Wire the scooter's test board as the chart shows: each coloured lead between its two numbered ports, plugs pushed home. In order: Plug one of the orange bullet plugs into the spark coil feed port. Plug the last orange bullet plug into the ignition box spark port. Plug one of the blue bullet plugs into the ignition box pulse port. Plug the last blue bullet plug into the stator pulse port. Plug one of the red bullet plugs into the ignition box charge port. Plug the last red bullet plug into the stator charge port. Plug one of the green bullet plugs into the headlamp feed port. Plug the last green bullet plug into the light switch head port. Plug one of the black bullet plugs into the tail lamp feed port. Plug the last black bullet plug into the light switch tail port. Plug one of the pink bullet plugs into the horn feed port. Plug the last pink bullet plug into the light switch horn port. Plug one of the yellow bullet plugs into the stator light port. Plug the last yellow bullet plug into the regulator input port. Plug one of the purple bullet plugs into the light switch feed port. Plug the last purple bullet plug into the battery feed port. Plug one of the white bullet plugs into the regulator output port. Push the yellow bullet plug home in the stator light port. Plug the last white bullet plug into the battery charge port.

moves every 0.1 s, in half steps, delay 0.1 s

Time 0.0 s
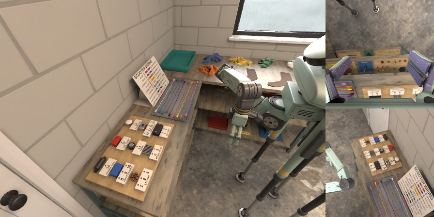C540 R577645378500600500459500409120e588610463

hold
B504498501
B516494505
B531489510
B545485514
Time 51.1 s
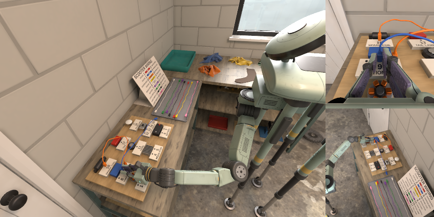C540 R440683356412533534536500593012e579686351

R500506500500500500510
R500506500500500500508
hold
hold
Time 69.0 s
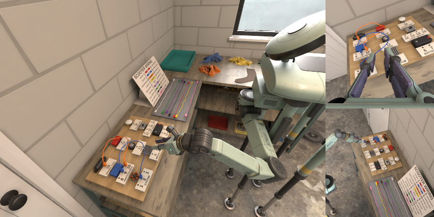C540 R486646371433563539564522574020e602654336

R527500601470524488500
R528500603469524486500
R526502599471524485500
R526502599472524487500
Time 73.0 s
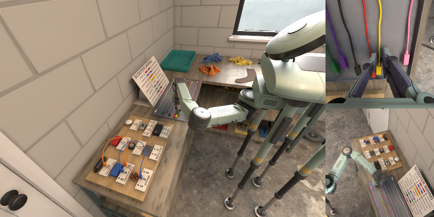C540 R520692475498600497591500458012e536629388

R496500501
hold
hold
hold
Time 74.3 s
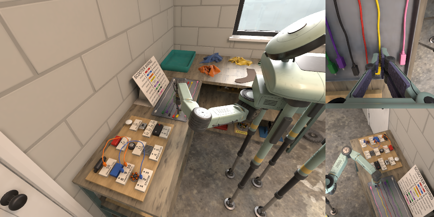C540 R523692474498600497591500458003e537628387

hold
hold
hold
hold
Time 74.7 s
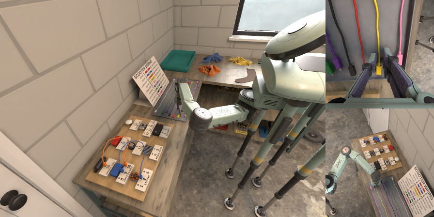C540 R524692474498600497591500458014e537628386

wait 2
R502494499
R500486500500500500505
R493474498496498500500
R483468495487498499500
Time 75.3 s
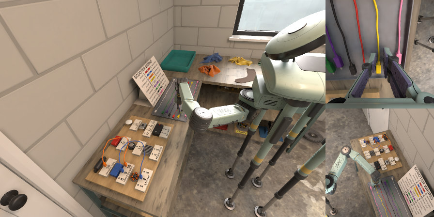C540 R523689474498600496591500459019e537627387

R471464491476496498500
R462464489470494498500
R457466486468494499500
R459468487468494499500
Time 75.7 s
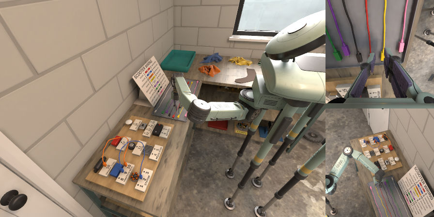C540 R516682472500597477592491463019e535619397

R469476490474494499500
R481484494483496500500
R490492495490498502500
R495496498496500501500
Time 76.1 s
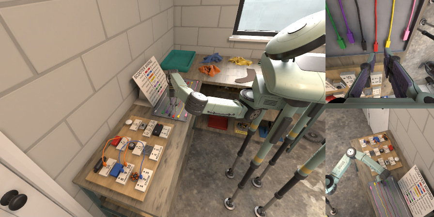C540 R512678470502593464593485467019e534616405

hold
R500500500
R501504502
R500514500502502506500
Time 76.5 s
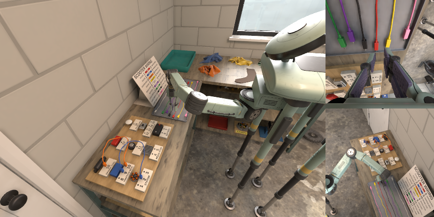C540 R511679470502593464593486467019e534616405

R500526500505506513500
R501542497507508519500
R502548499507508519500
R500546500505506513500
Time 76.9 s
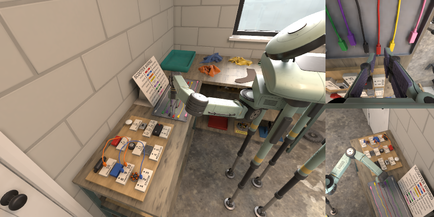C540 R511686470489594468593497462019e534618402

R500532500
R500522500
R500512500
R500506500
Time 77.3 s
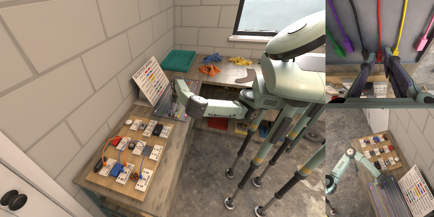C540 R511691470487594469592500461019e534620401

hold
R500500500500500500487
hold
hold
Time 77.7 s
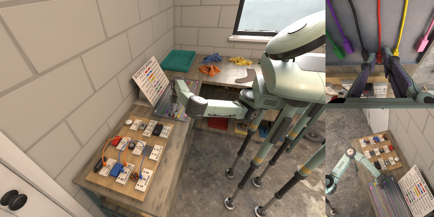C540 R511692470487594469592500461015e534620401

hold
hold
hold
hold
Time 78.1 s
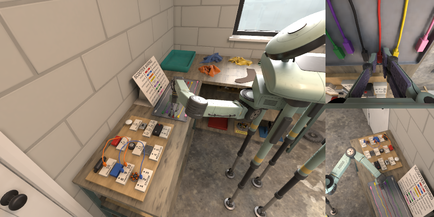C540 R511691470487594469592500461012e534620401

hold
R499486498503498501500
R498468494
R494442483510494503500
R490422472515490505500
R484410457522484507500
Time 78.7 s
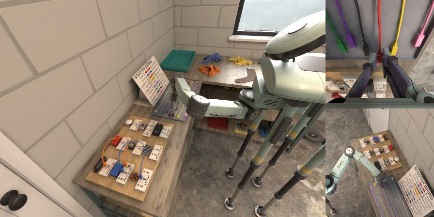C540 R511683468486595473593503464012e538615394

R480410446524482508500
R476412434526482507500
R474418429526482507500
R471422423527480509500
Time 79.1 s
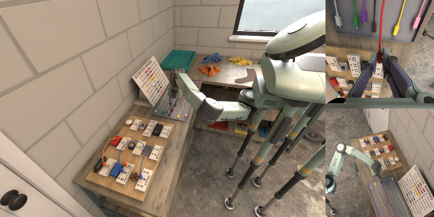C540 R506665456483598488596514477012e549611377

R470424419527480509500e558516421
R468430414527482509500
R467440410526482507500
R465450406526480507500
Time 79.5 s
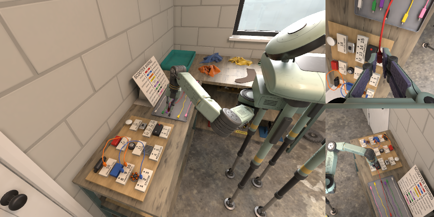C540 R500649439477597505597523494012e561615361

R463458401527480509500
R462472399527482509500
R462480397527480509500
R461490395527480509500
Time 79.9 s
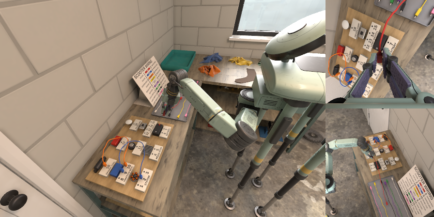C540 R494642421471594518595528510012e570622352

R461494395525480510500
R461500391525480510500
R461500391527480509500
R462502392528480511500
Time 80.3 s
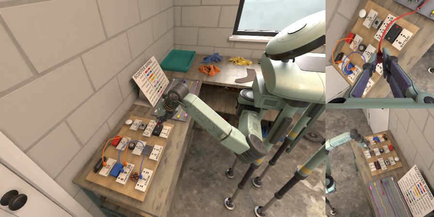C540 R486640399461587531591530529012e579632344

R461502391528480511500
R461502395527482509500
R461502395527480509500
R461502395527480509500
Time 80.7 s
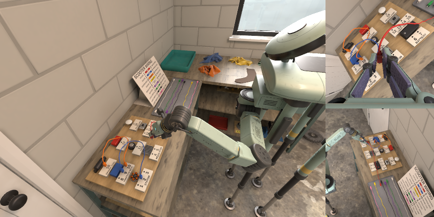C540 R478641377451577542584528547012e584642341

R460502391528480511500
R455502395528480511500
R449504404525478510500
R440514420527478509500
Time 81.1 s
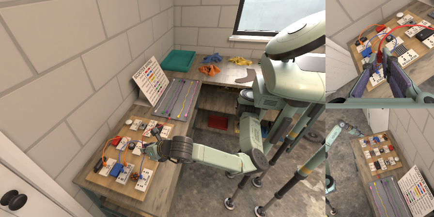C540 R468641352439562549573522565012e581649341

R433528442528478511500
R431554468528478511500
R436576489528478511500
R444594504527480509500
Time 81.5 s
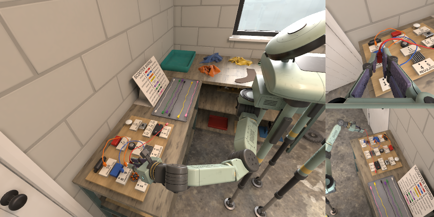C540 R457647341429550550563514576012e576654344

R450602510527482509500
R451596516520486508500
R450582521515488505500
R448560526
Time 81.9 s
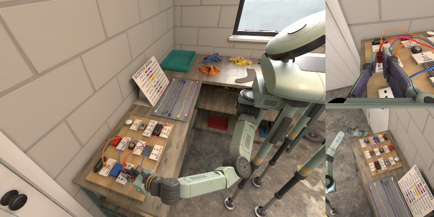C540 R445669343420535548552502585012e574673349

R450542525
R463520520501500502500
R477510513
R491502505
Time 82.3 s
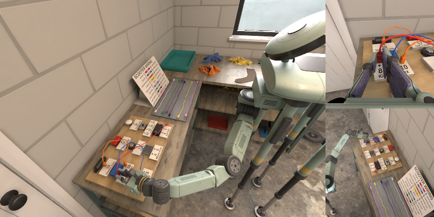C540 R436677347418533547550500586012e567674353

hold
hold
hold
hold
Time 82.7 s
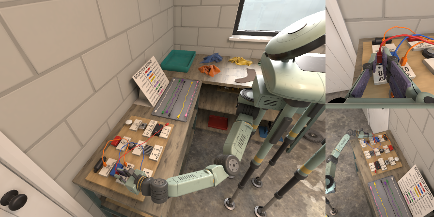C540 R435677348418533547550500586012e567674353

hold
hold
R500508500
R501518497
R501524497502500499500
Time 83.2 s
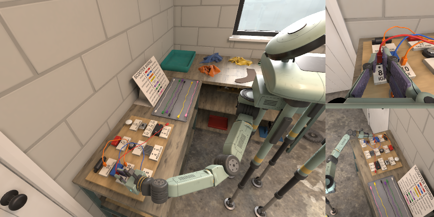C540 R436678348418533547550500586012e567675353

R501522497
R500522500
R500524500
R500526500
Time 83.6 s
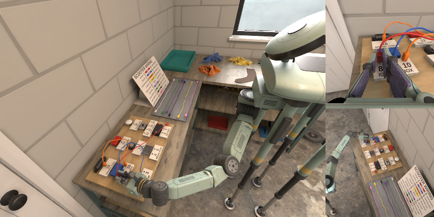C540 R436682348418533548550500586012e567676354

R498530501
R498528501
R498524501
R498508501
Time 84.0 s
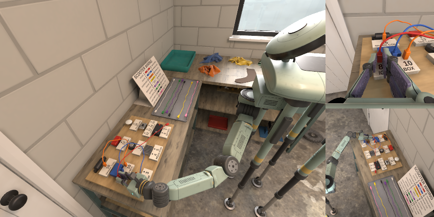C540 R436684347418531548550500586012e568678354

R498496501
R498494501
R500494500
hold
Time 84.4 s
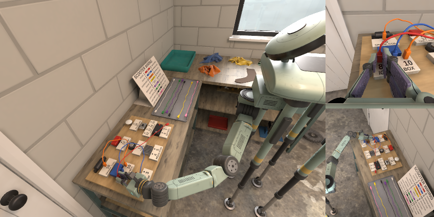C540 R436684347419534548550499586012e567677354

hold
R500498500501500502510
R500500500501500502508
R500504500
hold
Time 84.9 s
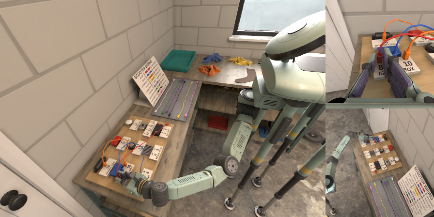C540 R436683347419533548550500586020e567677354

hold
hold
hold
hold
R511496494
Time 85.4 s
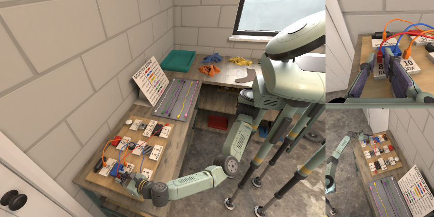C540 R436684347418533548550500586020e567677354

R525488487
R547472476
R559456474499498498500
R557434481500496496500
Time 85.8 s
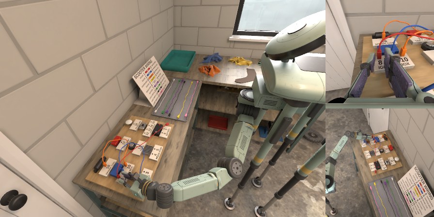C540 R444679343418533547549500587020e575678350

R546416498504494492500
R533408515505488485500
R526404529507482478500
R522412543507478474500
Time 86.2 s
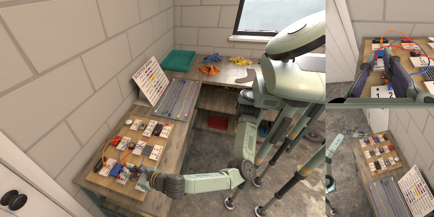C540 R452660346418540541541492591020e583669343

R527424554509476473500
R532440569509474471500
R538456580510474471500
R541472587510474471500
